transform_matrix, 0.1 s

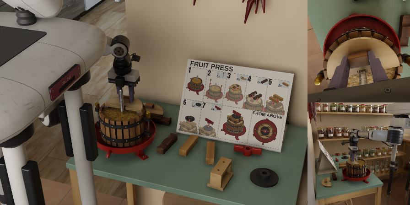R 619 -61 189, 9 -1 -100, 0 -100 1, 35. Base. Camera -825 -750 1113, 80 32 -51, 36 -93 -3
matrix: 0.996 -0.003 0.093 0.619 -0.002 -1.000 -0.009 -0.061 0.093 0.009 -0.996 0.189; gripper: 0.035
base: 0.000 0.000 0.000

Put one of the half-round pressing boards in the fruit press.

matrix: 0.996 -0.003 0.085 0.617 -0.002 -1.000 -0.007 -0.061 0.085 0.007 -0.996 0.185; gripper: 0.025
